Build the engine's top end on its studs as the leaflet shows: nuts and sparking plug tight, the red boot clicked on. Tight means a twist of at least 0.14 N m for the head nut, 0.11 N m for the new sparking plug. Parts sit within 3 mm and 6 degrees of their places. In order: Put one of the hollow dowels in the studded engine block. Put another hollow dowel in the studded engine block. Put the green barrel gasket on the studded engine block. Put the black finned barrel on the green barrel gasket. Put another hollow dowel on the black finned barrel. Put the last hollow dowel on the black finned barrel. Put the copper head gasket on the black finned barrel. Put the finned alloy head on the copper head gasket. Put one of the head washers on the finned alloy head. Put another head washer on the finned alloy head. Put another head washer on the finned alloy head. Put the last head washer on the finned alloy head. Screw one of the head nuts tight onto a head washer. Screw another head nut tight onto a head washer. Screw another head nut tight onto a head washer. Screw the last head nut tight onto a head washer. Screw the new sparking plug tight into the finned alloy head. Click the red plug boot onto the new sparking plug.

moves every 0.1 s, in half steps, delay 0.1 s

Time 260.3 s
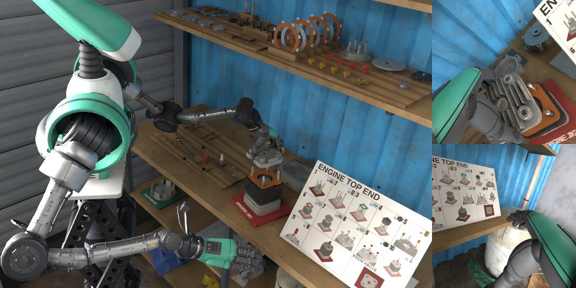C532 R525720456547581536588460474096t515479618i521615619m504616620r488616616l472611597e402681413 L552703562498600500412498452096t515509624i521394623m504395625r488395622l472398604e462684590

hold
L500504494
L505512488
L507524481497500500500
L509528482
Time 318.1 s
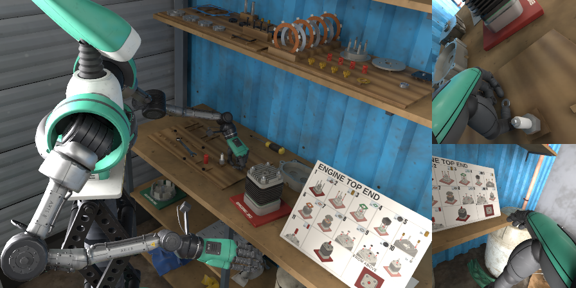C532 R524720456547581536588460474096t515479618i521615619m504616620r488616616l472611597e402681413 L532760622500600500432500573008t517469607i518436608m506457574r490460565l479461560e446683612

L497504503t500498500i500505500
Lt500497500i500505500
Li501505500
Lt501500500i500501500
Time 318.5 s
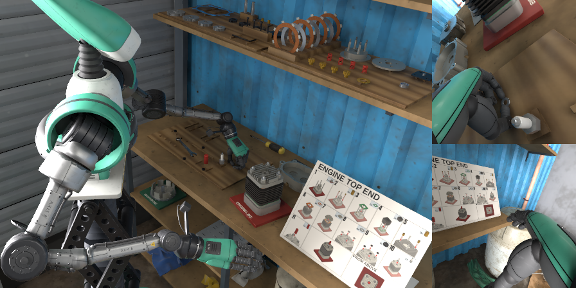C532 R524720456547581536588460474096t515479618i521615619m504616620r488616616l472611597e402681413 L532760622500600500432500573004t517467607i518439608m506457574r490460566l479461560e446683612

Lt501500498i501503498m500500499l500500499
Lt501498498i501504498m500500497r500500497l500500497
L496502501
Lt500496499i500504499m501500497r500500497l500500497
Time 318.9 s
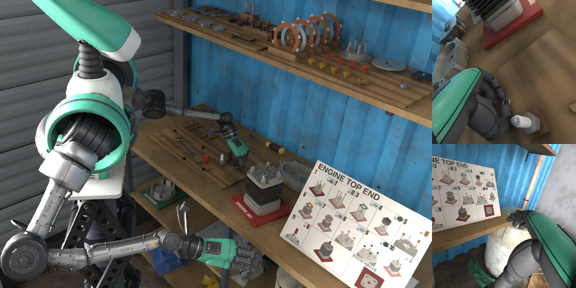C532 R524720456547581536588460474096t515479618i521615619m504616620r488616616l472611597e402681413 L531760622500600500432500573004t518467606i519440607m506457573r491460565l479461558e446683612

Lm501500497r500500497
L498502501t500496498m500500497l501499498
Lm500500497r499500497l501499498
Li501505498m500500497r499499498l500499498
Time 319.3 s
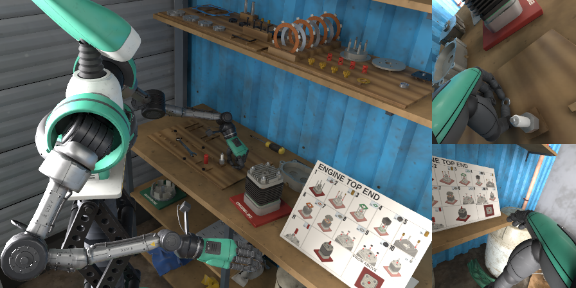C532 R524720456547581536588460474096t515479618i521615619m504616620r488616616l472611597e402681413 L531760622500600500432500573004t518467607i518440608m507457569r491460561l479460555e445683613

L498500501
L498496501m500499498r500499499l500499498
L500490500
L500484500
